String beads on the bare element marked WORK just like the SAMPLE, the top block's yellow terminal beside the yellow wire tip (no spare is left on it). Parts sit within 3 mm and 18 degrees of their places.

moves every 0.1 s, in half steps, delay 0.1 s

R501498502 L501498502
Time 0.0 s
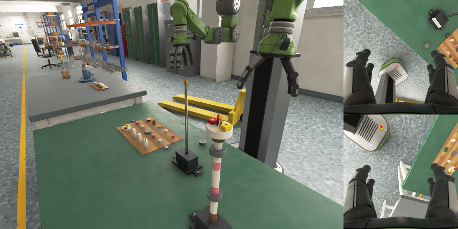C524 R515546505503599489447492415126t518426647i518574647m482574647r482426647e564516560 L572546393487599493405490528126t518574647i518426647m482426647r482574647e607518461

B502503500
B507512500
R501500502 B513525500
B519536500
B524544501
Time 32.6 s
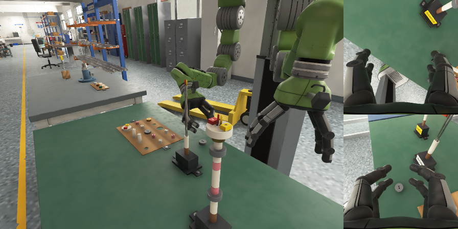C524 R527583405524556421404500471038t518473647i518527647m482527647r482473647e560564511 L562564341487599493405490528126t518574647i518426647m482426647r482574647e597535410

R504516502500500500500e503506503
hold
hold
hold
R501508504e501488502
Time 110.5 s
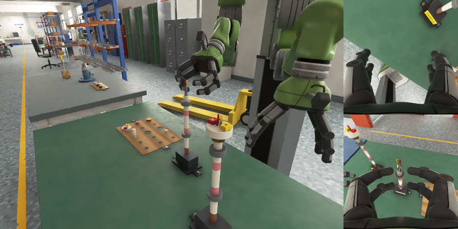C524 R513542383447554435422500563028t518478631i518522630m482522630r482478631e567536491 L562564341487599493405490528126t518574647i518426647m482426647r482574647e598534411

R479526574502496499500
R463534577502494499500
R454538579
R451540578501496502500
R452542576503494500500
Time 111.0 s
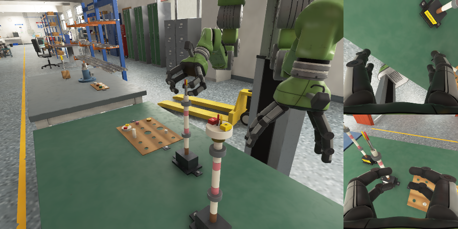C524 R506549400450555433420501560032t518476631i518524630m482524630r482476631e568543507 L562564341487599493405490528126t518574647i518426647m482426647r482574647e598534410

R450542577
R450542577500496500500
R452542576500494500500
R450540577
R450540577500496500500
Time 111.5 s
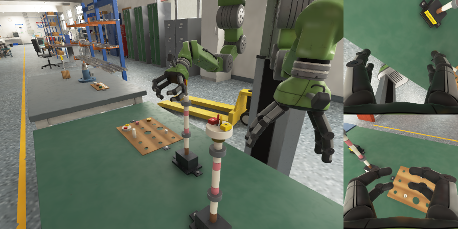C524 R491562423454556431417500555032t518476631i518524630m482524630r482476631e569549520 L562564341487599493405490528126t518574647i518426647m482426647r482574647e598534410

R452540576500496500500
R450544577502496499500
R450542577503496500500e493518511 Le500498500
R452542576501496502500
R453542572500496500500
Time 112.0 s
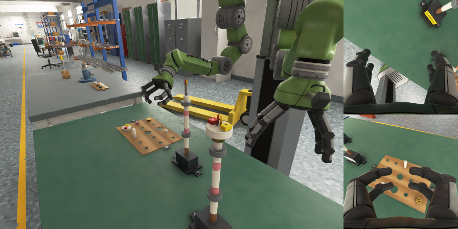C524 R478573443457556429414500551032t518476631i518524630m482524631r482476631e570553526 L562564341487599493405490528126t518574647i518426647m482426647r482574647e598534410

R461542559502496499500
R472542545
R484536527500498500500
R495526512
R501514504
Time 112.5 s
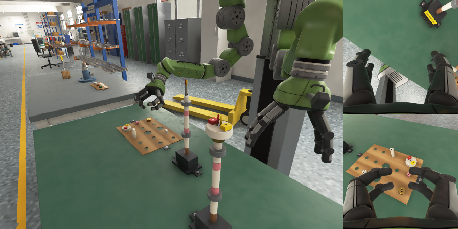C524 R470584455460557428413501548032t518476631i518524630m482524631r482476631e567556527 L562564341487599493405490528126t518574647i518426647m482426647r482574647e598534410

R501506502
hold
R501498502
hold
R501504502
R501516502
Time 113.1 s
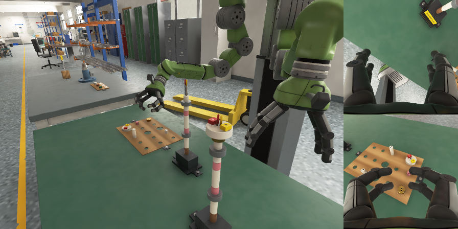C524 R470586455460557428413500549032t518476631i518524630m482524630r482476631e567556527 L562564341487599493405490528126t518574647i518426647m482426647r482574647e598534410

R501528502
R501536502
R501538502
R500534503
R500524503t500507500i500495500m500495500r500505500
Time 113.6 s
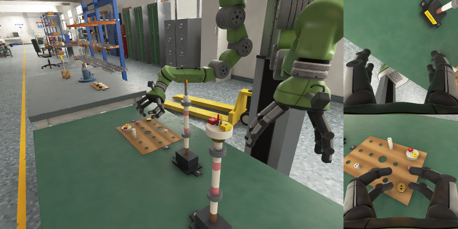C524 R470594455460557428413500549032t518476631i518524630m482524631r482476631e567558528 L562564341487599493405490528126t518574647i518426647m482426647r482574647e598534410

R503514503
R503506503m500495500r500505500
Rt500502500i500495500m500495500r500505500
Rt500501500i500495500m500495500r500505500
Rt500502500i500495500m500498500r500505500
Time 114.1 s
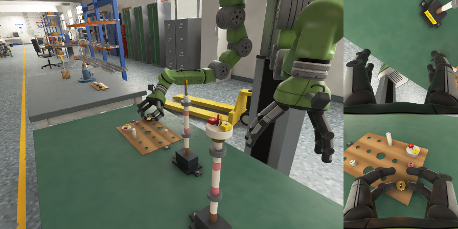C524 R470597455460557428413500549020t518483631i518519630m482518631r482482631e567559528 L562564341487599493405490528126t518574647i518426647m482426647r482574647e598534410

Rt500503500i500495501m500501500r500500499
Rt500503499i500495500
Rt500504500i500495500r500499499
Ri500495500
Rt500503500i500495500
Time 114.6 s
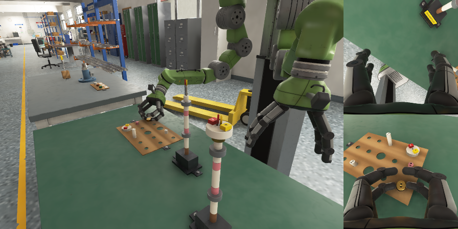C524 R470597455460557428413500549007t518488631i518510631m482519631r482482631e567559528 L562564341487599493405490528126t518574647i518426647m482426647r482574647e598534410

Rt500503500i500495500
Rt500503500i500496500
Rt500503500
Rt500503500
Rt500504499
Rt500502499m500499499
Rt500500498i500495497m500496498r500503499
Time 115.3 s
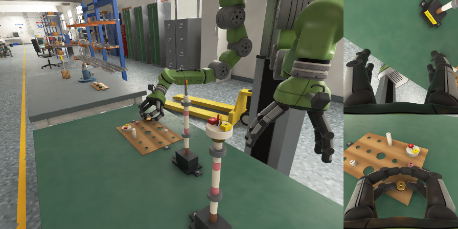C524 R470597455460557428413500549000t518493631i518506632m482519631r482482631e567559528 L562564341487599493405490528126t518574647i518426647m482426647r482574647e598534410

Rt500500498i500495497
Rr500504499
Rt500502499m500497499r500503499
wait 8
Rt500501499i500497498
hold
hold
R501492502
R501480502
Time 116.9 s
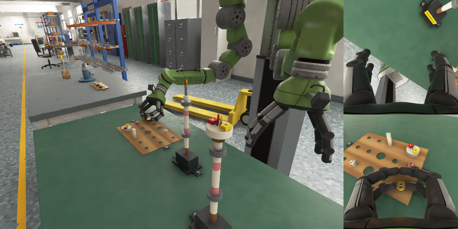C524 R470597455460557428413500549000t518491630i518504630m482517630r482483630e567559528 L562564341487599493405490528126t518574647i518426647m482426647r482574647e598534410

R502460499501496502500
R503442497501490502500
R507428486500484500500
R515424469499478498500
R527426451499472498500t500503500i500501500m500497501r500504501
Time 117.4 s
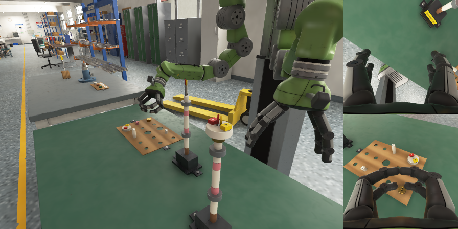C524 R470586454465557426410499543000t518491630i518504630m482515629r482485630e565556527 L562564341487599493405490528126t518574647i518426647m482426647r482574647e598534410

R533430437500470500500
R537432432500468500500t500503500m500496501r500504501
R537432429500468500500m500496501r500505500
R537436429500470500500t500502500m500495500r500505500
R538436428499470498500m500495500r500505500
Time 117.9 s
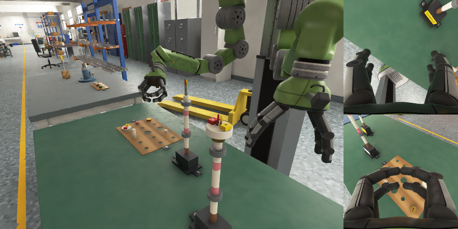C524 R479567437486557419401499517000t518493631i518506631m482511631r482490631e556549521 L562564341487599493405490528126t518574647i518426647m482426647r482574647e598534411

R538436431499468498500t500500499i500500499m500497500r500502500
R538436431500468500500t500502498i500496497m500497498r500503498
R537436429500470500500
R537434429500470500500i500495498
R538436431500470500500
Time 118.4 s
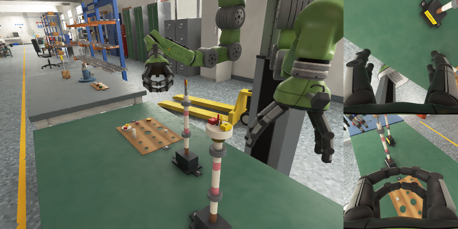C524 R490550416509557419401500488000t518494630i518506630m482507630r482494630e545538509 L562564341487599493405490528126t518574647i518426647m482426647r482574647e598534411

R540436429497470500500
R537436429497470500500i500497498
R537434429500470500500
R537436429500472500500t500501499
R538440428498472501500
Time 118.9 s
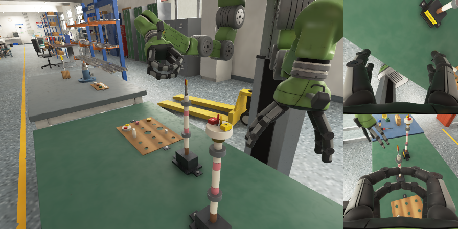C524 R501533396533557425408500460000t518494630i518506630m482507630r482494630e535522492 L562564341487599493405490528126t518574647i518426647m482426647r482574647e598534411

R540450427498472501500
R540464427498474501500e479434429 Le499498498
R535484436498478501500e484456438 Le499496498
R525508455498486501500
R515518477498494501500
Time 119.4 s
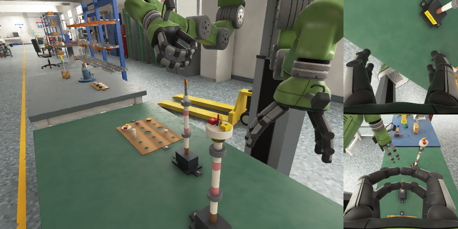C524 R511522376551557436422500438000t518493630i518506630m482507630r482494630e529503474 L562564341487599493405490528126t518574647i518426647m482426647r482574647e598533411

R505520493
R501512502
hold
hold
Rt500501499i500498499
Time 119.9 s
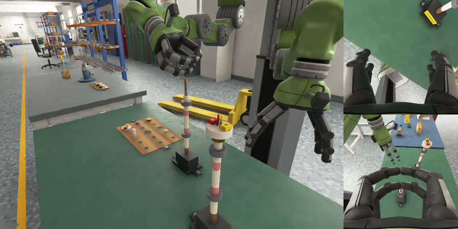C524 R513526373553557437423500436000t518493630i518506630m482507630r482494630e529503471 L562564341487599493405490528126t518574647i518426647m482426647r482574647e598533411

hold
hold
R501498504
R501498507
hold
hold
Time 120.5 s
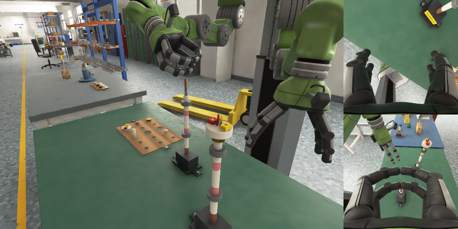C524 R513526373552557437423500436000t518493630i518506630m482507630r482494630e529503472 L562564341487599493405490528126t518574647i518426647m482426647r482574647e598533411

hold
R498504513500504500500r500502499
R491514526500510500500t500496500i500503500m500503500r500497500
R482526544500516500500t500488502i500513501m500511501r500489501
R474534559499522498500t500483502i500519501m500516501r500484501
R467544573499526498500i500516500r500486500
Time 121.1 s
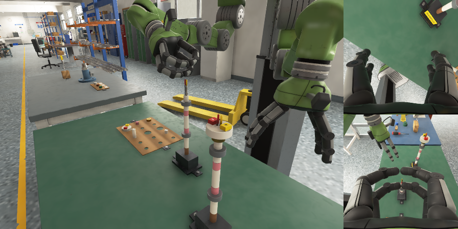C524 R510529378548557433419499442006t518488631i518510630m482510630r482490630e530511477 L562564341487599493405490528126t518574647i518426647m482426647r482574647e598533411

R465548580500530500500t500493500i500509500m500508500
R462550582502532499500i500503500r500496500
R462552582502532499500t500500499
R462554582500532500500t500501499e529570565 Le499498498
R461554583500532500500i500499500e517542535 Le497506497
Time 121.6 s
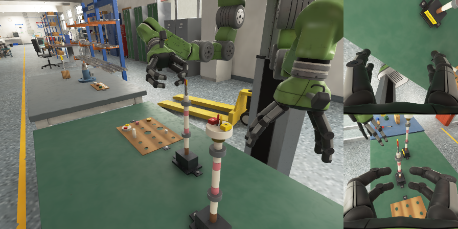C524 R500542398527557422406500467035t518475632i518525631m482524631r482476631e538531495 L562564341487599493405490528126t518574647i518426647m482426647r482574647e598533411

R461554583500532500500
R462554582498534501500
R462554582500534500500
R461550581500532500500
R461552581500532500500
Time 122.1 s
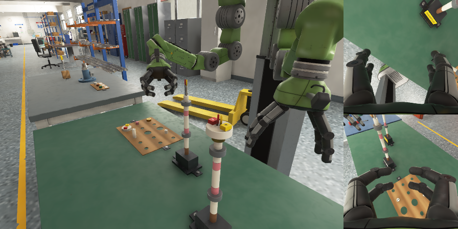C524 R488557420502557418400500498033t518476631i518524631m482524631r482476631e549545512 L562564341487599493405490528126t518574647i518426647m482426647r482574647e598534410

R461552581500534500500
R462552582500534500500
R462552582500532500500
R463554579500532500500
R464554575500532500500
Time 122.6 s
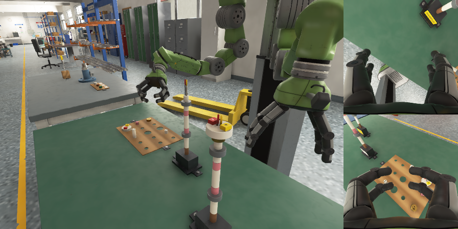C524 R477571442477557421404500528033t518476631i518524631m482524631r482476631e559553523 L562564341487599493405490528126t518574647i518426647m482426647r482574647e598534410

R473550557501528502500
R481548540501522502500
R491536521500512500500
R499524508500506500500
hold
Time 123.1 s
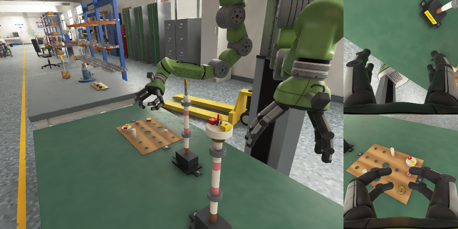C524 R470584456461557428412500548033t518476631i518524631m482524631r482476631e566558527 L562564341487599493405490528126t518574647i518426647m482426647r482574647e598534410

R501502502
hold
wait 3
R502500499
hold
hold
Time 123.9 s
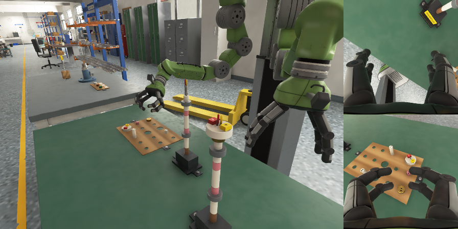C524 R470586455460557428413500549033t518476631i518524631m482524631r482476631e567558527 L562564341487599493405490528126t518574647i518426647m482426647r482574647e598534410

R501498502
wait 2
R501510502
R501524502
R501536502
R500540503
R500538503
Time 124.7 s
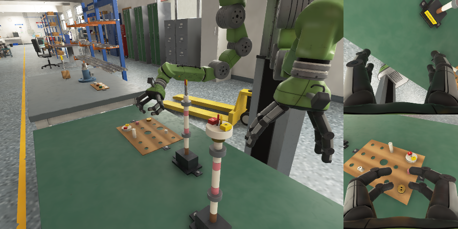C524 R470591455460557428413500549033t518476631i518524631m482524631r482476631e567559527 L562564341487599493405490528126t518574647i518426647m482426647r482574647e598534410

R501528502
R503520503
R503512503
hold
hold
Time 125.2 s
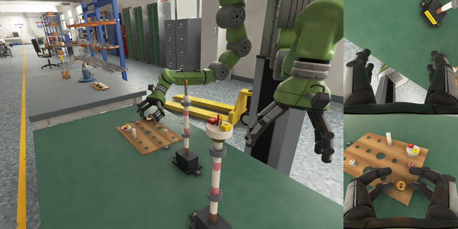C524 R469598455460557428413500549033t518476631i518524631m482524631r482476631e567561528 L562564341487599493405490528126t518574647i518426647m482426647r482574647e598534410

hold
R501500502t500505500i500495500m500495500r500505500
R501498502
Rt500504500i500495500m500495500r500505500
Rt500503500i500495500m500495500r500505500
Ri500495500m500495500r500505500
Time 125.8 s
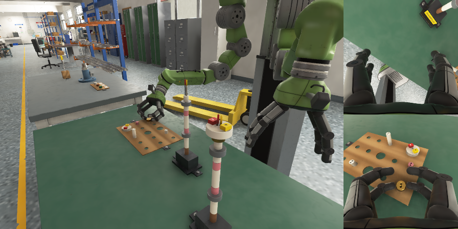C524 R469598455460557428413500549023t518481631i518519631m482519631r482481631e567561528 L562564341487599493405490528126t518574647i518426647m482426647r482574647e598534410

Rt500503500i500495500m500498500r500505500
Rt500503500i500495500m500500499r500499500
Rt500504500i500495500
Rt500504499i500495499m500500499r500499499
Rt500504500i500495500
